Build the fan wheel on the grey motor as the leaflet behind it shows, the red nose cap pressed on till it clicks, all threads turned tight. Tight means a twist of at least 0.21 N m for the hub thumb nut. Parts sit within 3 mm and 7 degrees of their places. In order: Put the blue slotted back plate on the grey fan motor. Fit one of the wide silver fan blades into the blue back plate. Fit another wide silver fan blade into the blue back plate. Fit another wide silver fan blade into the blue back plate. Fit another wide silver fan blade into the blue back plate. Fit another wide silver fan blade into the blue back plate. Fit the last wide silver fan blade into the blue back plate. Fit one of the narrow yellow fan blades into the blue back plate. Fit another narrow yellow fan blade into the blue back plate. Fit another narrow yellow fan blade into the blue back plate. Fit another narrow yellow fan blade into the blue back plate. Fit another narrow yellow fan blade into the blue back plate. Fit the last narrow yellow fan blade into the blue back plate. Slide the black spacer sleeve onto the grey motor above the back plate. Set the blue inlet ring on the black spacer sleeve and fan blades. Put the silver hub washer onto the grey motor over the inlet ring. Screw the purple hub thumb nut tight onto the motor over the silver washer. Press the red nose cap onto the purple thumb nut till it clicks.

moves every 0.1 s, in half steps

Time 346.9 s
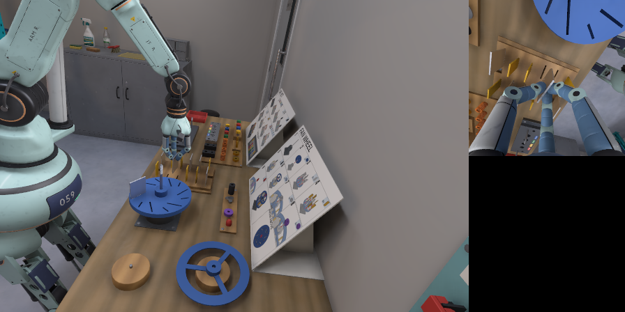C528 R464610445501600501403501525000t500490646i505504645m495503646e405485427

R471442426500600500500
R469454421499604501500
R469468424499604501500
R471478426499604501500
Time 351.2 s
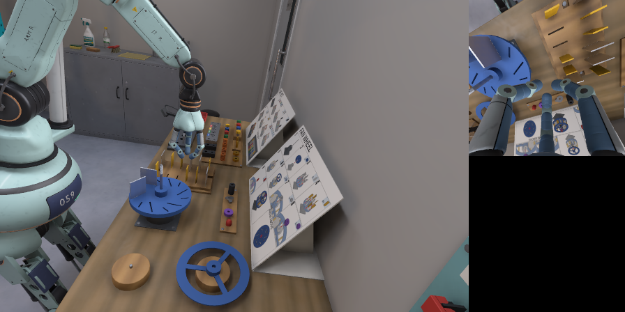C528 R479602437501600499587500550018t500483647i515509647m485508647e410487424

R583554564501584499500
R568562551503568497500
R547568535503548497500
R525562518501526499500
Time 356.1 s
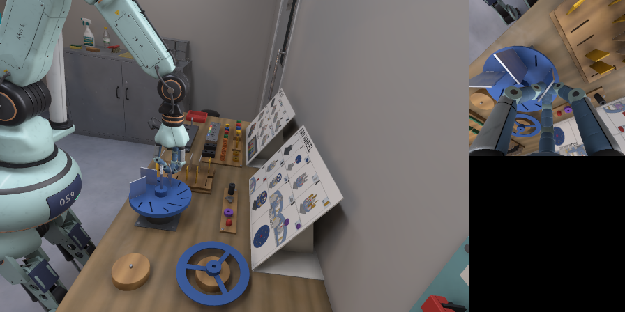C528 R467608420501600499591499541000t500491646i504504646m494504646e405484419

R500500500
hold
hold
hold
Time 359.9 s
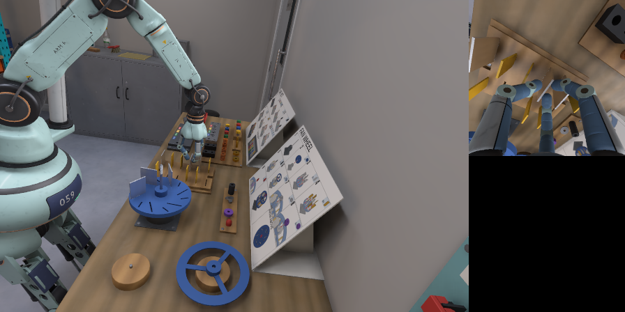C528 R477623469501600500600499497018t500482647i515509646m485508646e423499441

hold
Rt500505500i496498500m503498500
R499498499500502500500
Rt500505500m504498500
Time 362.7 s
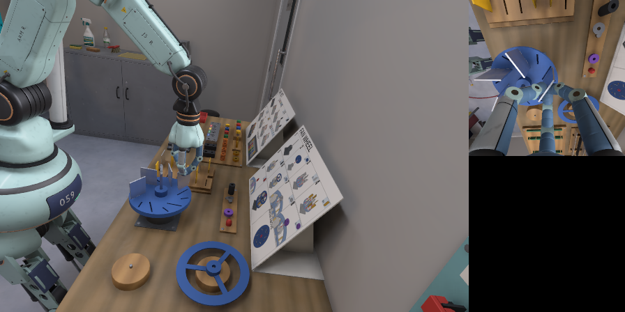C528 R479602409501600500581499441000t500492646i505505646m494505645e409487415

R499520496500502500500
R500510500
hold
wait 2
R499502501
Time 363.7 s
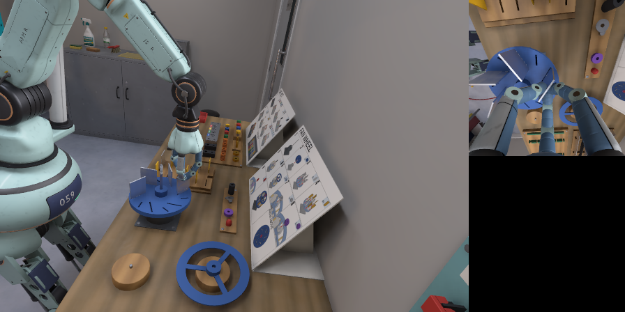C528 R479605409501600500580499440000t500492646i505505646m494505645e411488415

R500500500
hold
hold
hold
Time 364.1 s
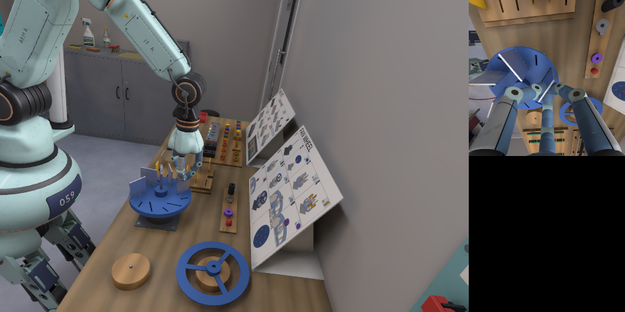C528 R479605409501600500580499440000t500492646i505505646m494505645e411488415

hold
hold
R499494499
R499488499
R500490500
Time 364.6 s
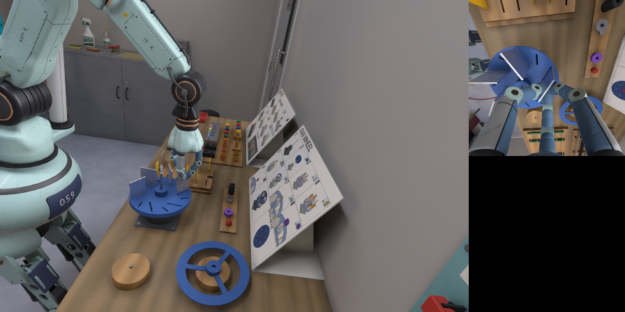C528 R479604409500600500580500440000t500492646i505505646m494505645e410488415

hold
hold
R500500500501500501500
hold
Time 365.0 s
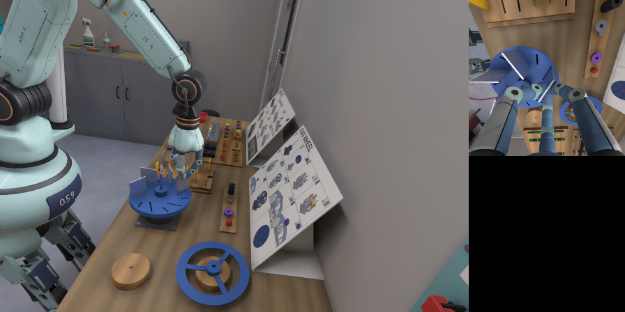C528 R479603409500600500580500440000t500492646i505505646m494505645e410488415

R500502500501500501500
R501506501
R500508500
R500510500
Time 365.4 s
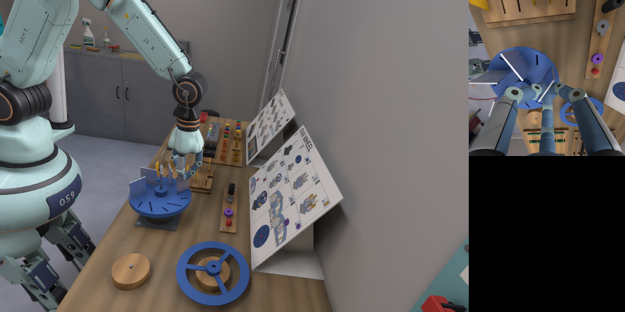C528 R479605409499600501580501440000t500492646i505505646m494505645e411488415

R500510500
R500510500
R500508500
hold
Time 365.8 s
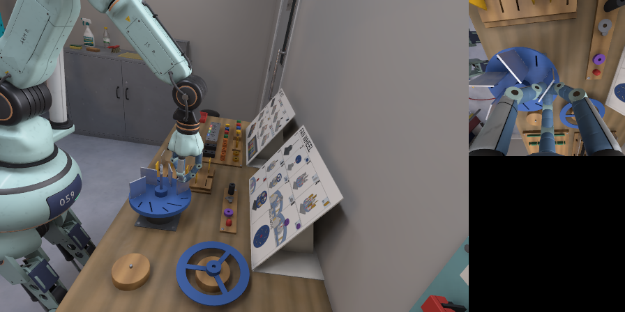C528 R479606409499600501580501440000t500492646i505505646m494505645e412489414

hold
R500500500
hold
Rt500516491i482488486m517489487
Rt500506497i494496496m506496496
R500498500t500499500i501500500m499500500
Rt500497500i503502500m497501500
Rt500495500i504502500m496502500
R503498500t500493499i507503500m495502500
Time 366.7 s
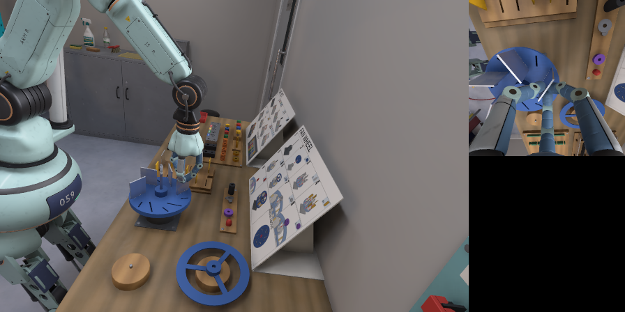C528 R479606409499600501580501440006t500488647i507506646m491506645e412489414

R504496502i507502500m495502501
R503486503t500497500i506502501m496501501
R501476501m497501501
R501464504
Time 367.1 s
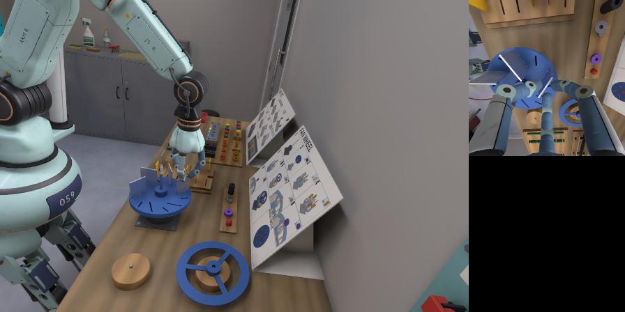C528 R479603409500600501580501440017t500483646i514509646m487508646e411488415

R503456511500498500500i501500500
R505464537500490500500
R507478565500480500500
R511492589500472500500
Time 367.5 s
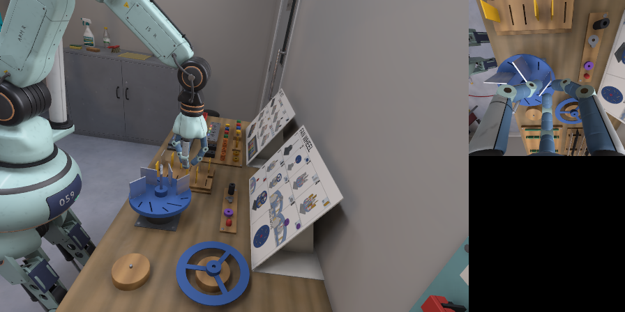C528 R480596417500600501584501446018t500483647i515509646m486509646e408486418

R513504604500468500500
R513516609500468500500
R513524609501468499500
R513532606503468500500
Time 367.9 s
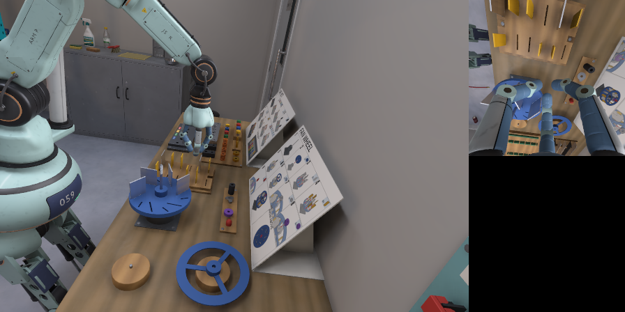C528 R483599441500600500595500468018t500483647i515509646m486509646e412489426

R512538605503468500500
R510544598501470499500
R509552591501472499500
R508558570501480499500
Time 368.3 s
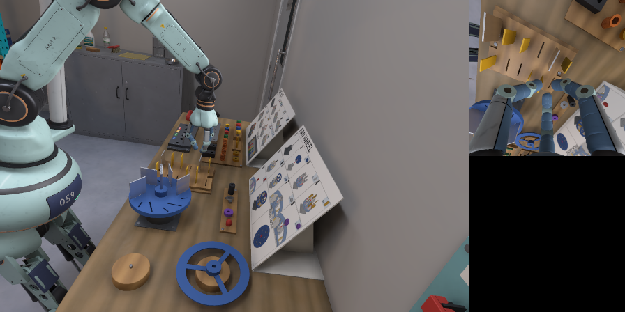C528 R485607460500600500599500488018t500483647i515509646m486509646e420496436

R505562545501486499500
R502556523
R498544507
R499530499
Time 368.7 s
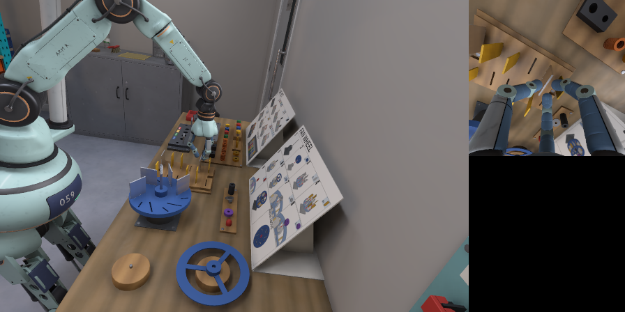C528 R486620469500600500600500497018t500483647i515509646m486509646e426502441

R500520497
R500510500
hold
R500500500
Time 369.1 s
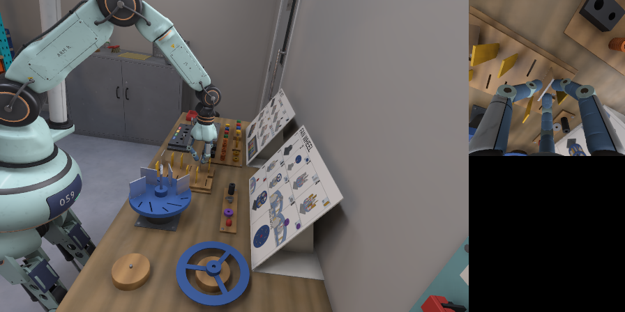C528 R486623469500600501600500497018t500483647i515509646m486509646e427503441

hold
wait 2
Rt500505500i496497500m503498500
R500502500
Rt500505500m504497500
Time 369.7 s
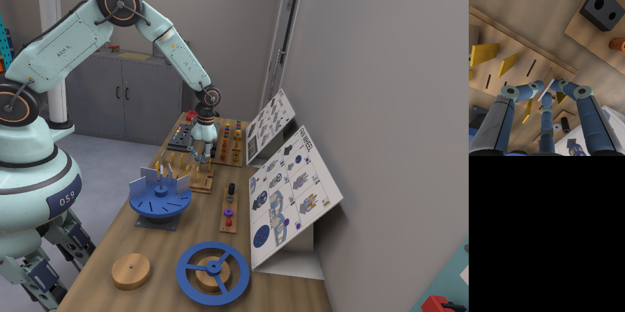C528 R486623469500600501600500497011t500487647i512507647m488507646e427503441

Rt500505500i495498500m504497500
Rt500505500i496498500m504498500
Rt500501500i495498500m504498500
Ri495497500m499500500
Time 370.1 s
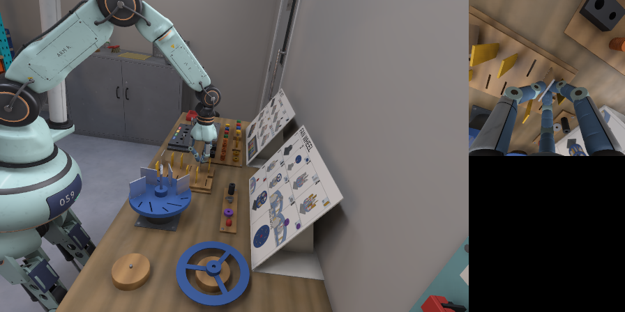C528 R486623469500600501600500497005t500489647i508506647m491506647e427503441

Rt500499499i495496499
Rt500507497i495496496m506496496
R500498500t500515493i486491489m517490490
R500488500t500523487i478486481m525485482
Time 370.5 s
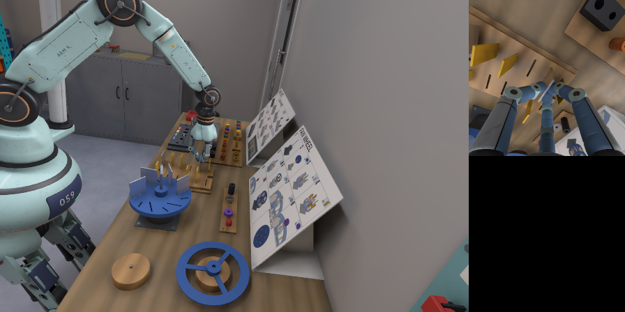C528 R486623469500600501600500497000t500491646i505505646m494505645e427503441

R500472500t500522487i477485480m524485481
R500446494500504500500
R498426483500510500500
R495414460500524500500
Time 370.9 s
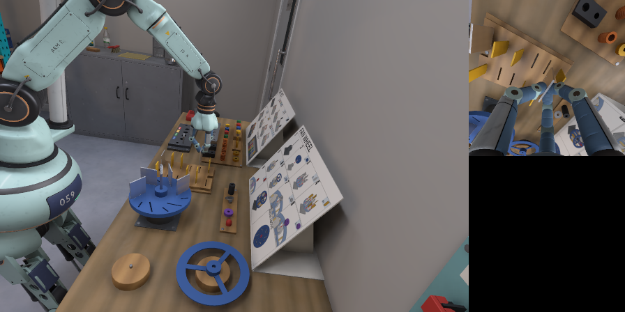C528 R486610466501600501600499491000t500491646i505504646m494505645e422498438

R492412436499540501500
R488420418499552501500
R485432409499558501500
R485442401499562501500
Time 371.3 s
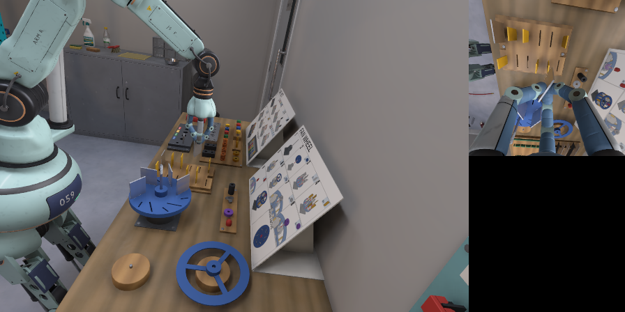C528 R483593448501600501588500452000t500491646i505504646m494505645e411488429

R485450395499566501500
R485460392500570500500
R484468388500572500500
R483480386499572501500
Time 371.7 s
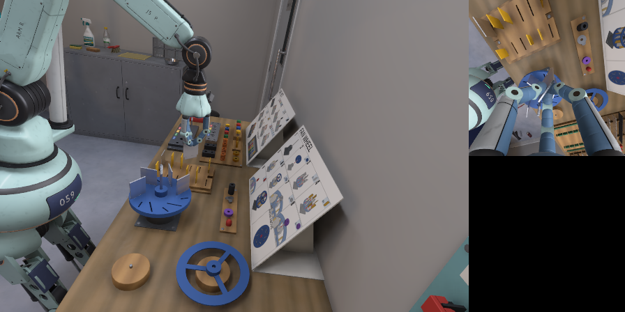C528 R479585424501600501551501414000t500491646i505504646m494505645e403483420

R484492385497572503500
R486510389497570500500
R485526395497566500500
R488546415499554501500
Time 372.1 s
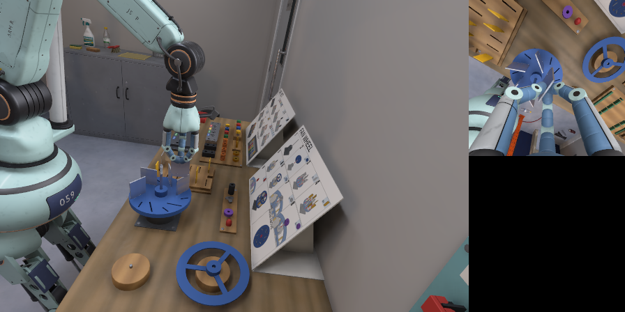C528 R476588400501600501502501400000t500491646i505504646m494505645e401483414

R491560439499538501500
R497558467497520500500
R497550489497508500500
R497536497
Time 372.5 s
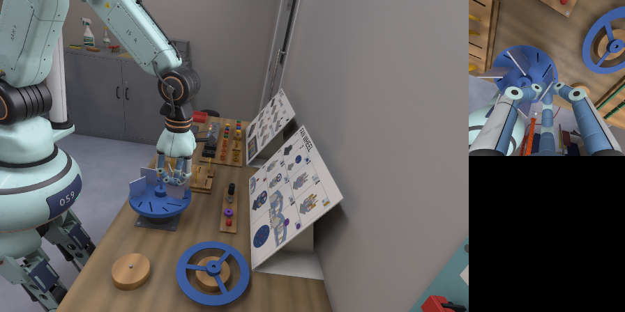C528 R475600394500600500488500401000t500491646i505504646m494505645e407486410

R500522500
R500510500
hold
hold
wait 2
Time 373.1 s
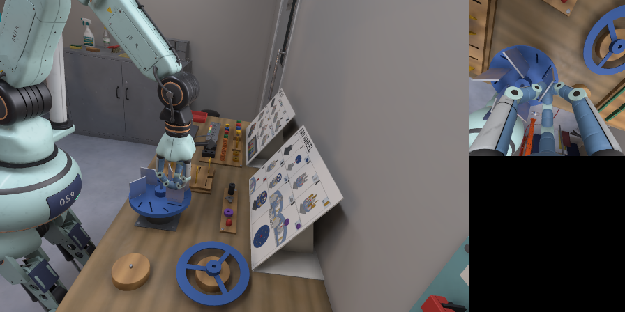C528 R475602394500600500488500401000t500491646i505504646m494505645e408487410

R500502500501502499500
R500506500
R499510501503502500500
R500510500
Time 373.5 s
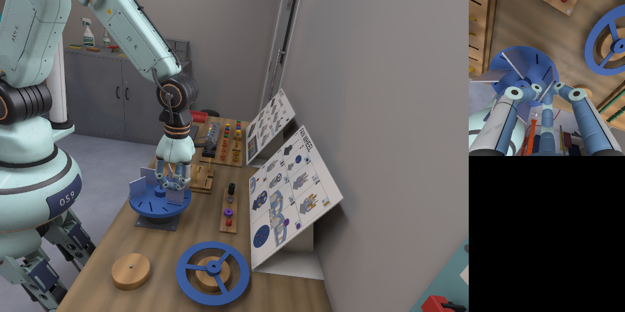C528 R475603394501600501487501401000t500491646i505504646m494505645e409487409

R500508500
R500508500
R500510500
R500510500
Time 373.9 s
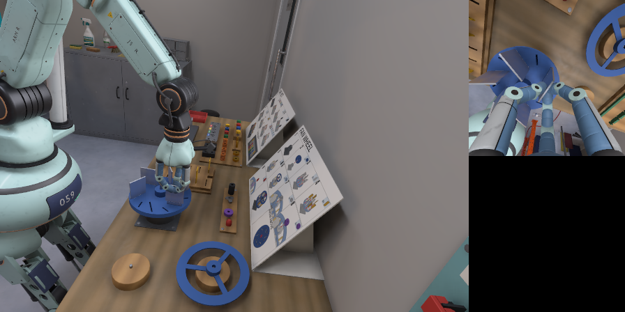C528 R475605394501600501487501401000t500491646i505504646m494505645e410488409

R500510500
R501508501
R501506501
R500504500
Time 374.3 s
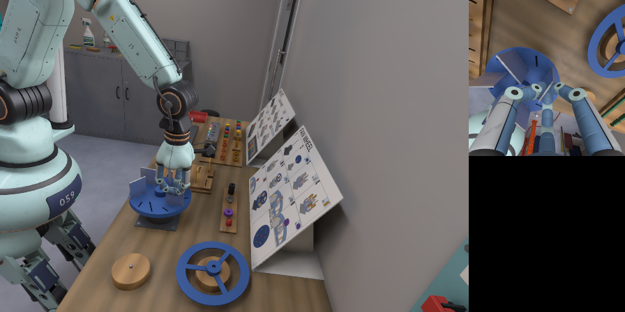C528 R475607394501600501487501401000t500491646i505504646m494505645e411488409

hold
hold
R500498500t500517490i481488485m519488486
Rt500507496i492495495m508495495
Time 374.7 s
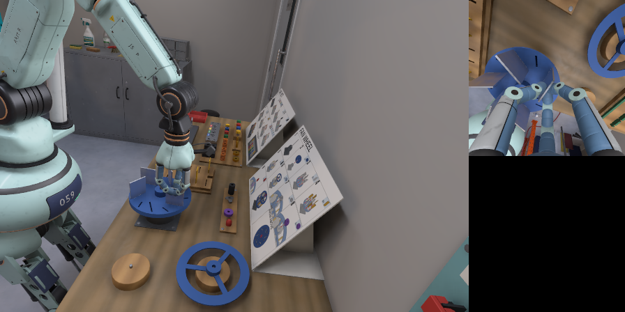C528 R475607394501600501487501401000t500491646i505505646m494505645e411488409

R500498500t500499500i501500500m499500500
Rt500497500i502501500m497501500
R501498499t500496500i504502500m496502500
R504496496t500493499i507503500m494503500
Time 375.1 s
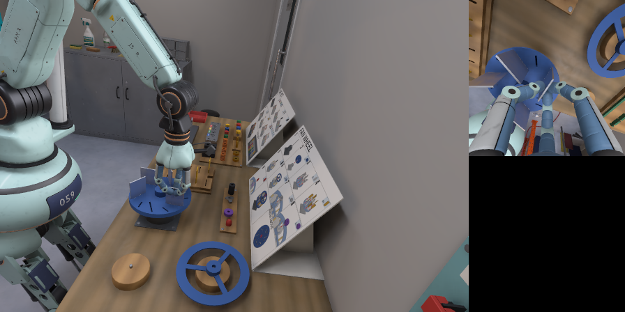C528 R475607393501600501487501401006t500487647i508506646m491506645e411488409

R503486497m494502501
R501472501t500496500i506502501m495502501
R500454508500496500500t500499501
R498442518500488500500
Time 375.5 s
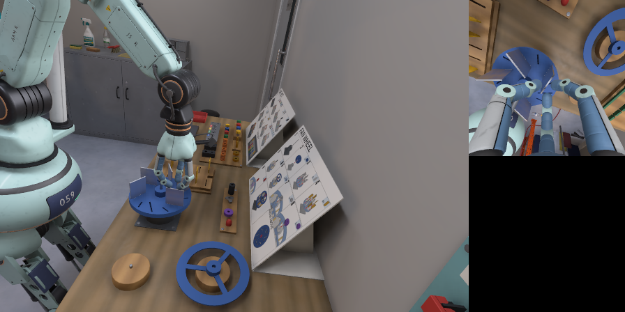C528 R476599394501600501490501401018t500482647i514508647m486509646e408487410

R493448551500470500500t500501500
R491462583500452500500
R485480606500440500500
R479496614500432500500
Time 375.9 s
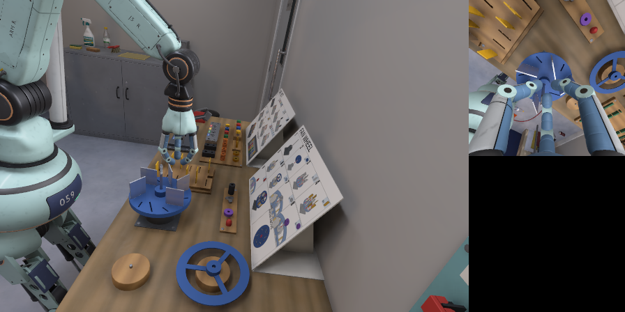C528 R473592413501600501527500404018t500483646i515508647m486509646e401483416

R473506617501428499500
R469514615501428499500
R465522611500430500500
R461528609501432501500
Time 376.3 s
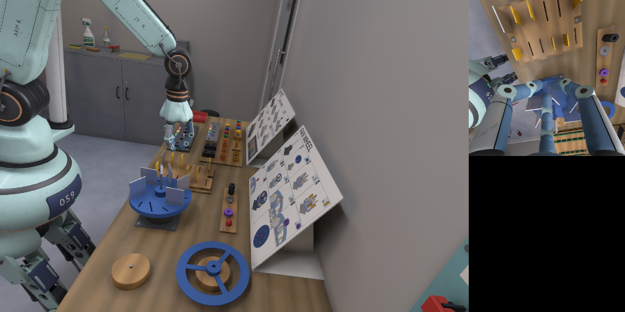C528 R466596438501600500573499432018t500483646i515508647m486509646e397481422

R458534607501432501500
R455540604503432500500
R451548599503436500500
R451554591500440500500
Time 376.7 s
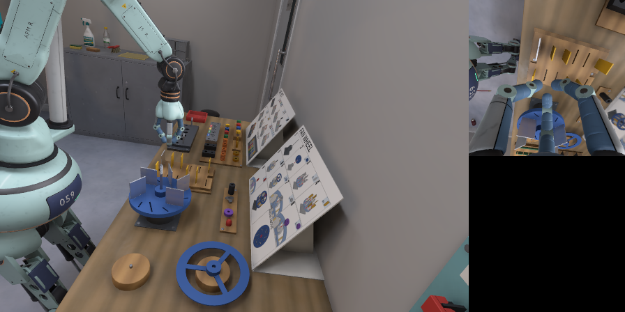C528 R455605461501600500597499475018t500483646i515508647m486509646e399482430

R460564571500452500500
R471570550501466501500
R484562527503482500500
R494550508503494500500
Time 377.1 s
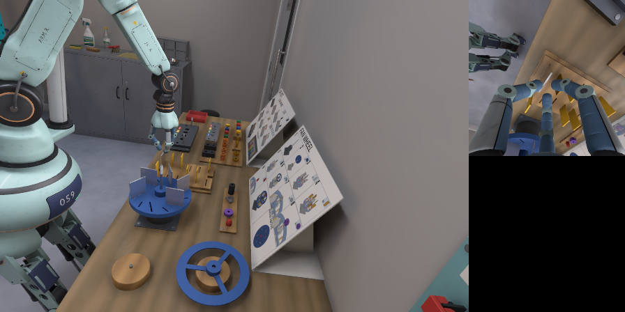C528 R450619470501600500600499497018t500483646i515508647m486509646e406487438

R497536500
R500524500
R500512500
hold
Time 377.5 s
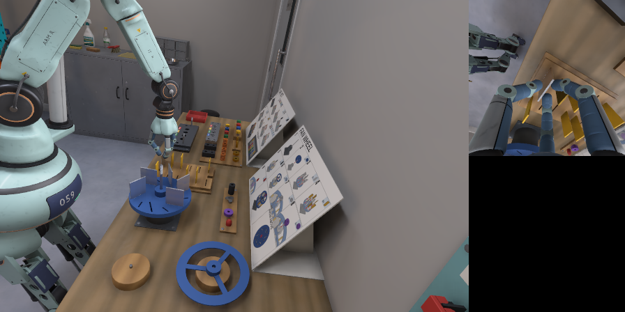C528 R450623470501600501600499497018t500483646i515508647m486509646e410490440

hold
hold
hold
hold
R501502499t500505500i495497500m504497500
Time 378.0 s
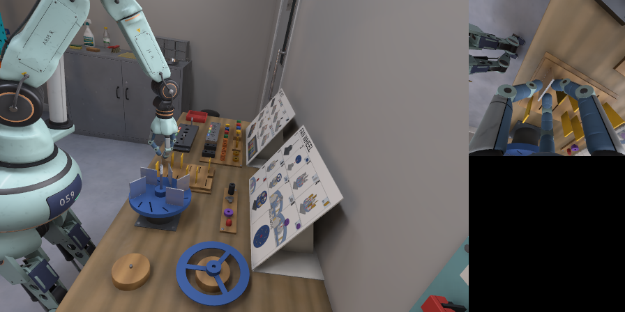C528 R450623470501600501600499497018t500483646i515508647m486509646e409489440

hold
Rt500505500
Rt500505500i495497500m504497500
Rt500505500i495497500m504498500
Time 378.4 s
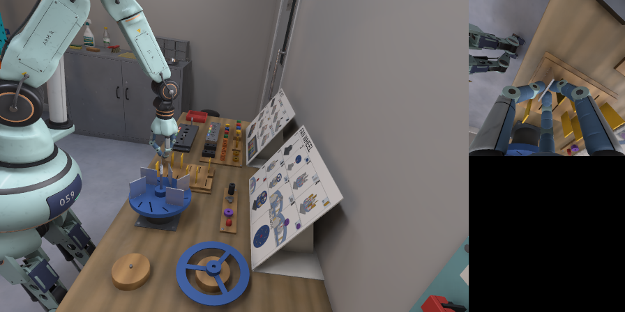C528 R450623470501600501600499497008t500488647i510506647m489506647e410490440

Rt500499500i495497500m504498500
Rt500499500i500499499m505497500
Rt500499499m505496499
Rt500508497i493495496m505496497
